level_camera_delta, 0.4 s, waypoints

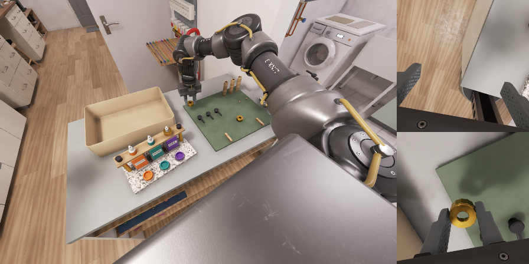R -44 534 606, 0 100 0, 94 0 33, 34. L -561 336 117, 0 100 0, 83 0 56, 110. Base. Head -34 53. Camera 604, 0 80 60, 100 0 0

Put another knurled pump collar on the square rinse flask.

R465442428499470500490 L500500500 B500500500
